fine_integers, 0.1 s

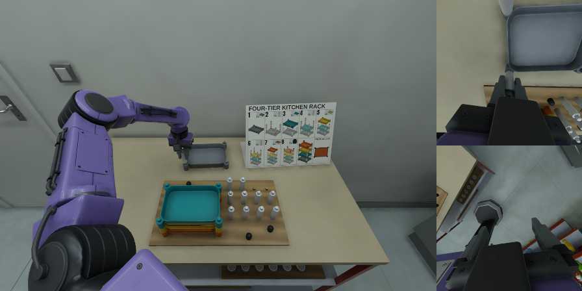R 373 -454 474, 0 0 -100, 0 -100 0, 94. L 498 542 97, 0 0 -100, 47 -88 0, 21. Base. Head 38 44. Camera 116 50 735, 57 44 -69, 61 -79 0
37266,-45365,47446,-31414,-7,2,9400,49806,54187,9740,30451,7631,-61,2064,0,0,0,6563,7612

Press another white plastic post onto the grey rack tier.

37249,-45359,47455,-31411,-10,2,9400,49812,54197,8077,30445,7634,-5,0,-13,0,-1,6536,7611
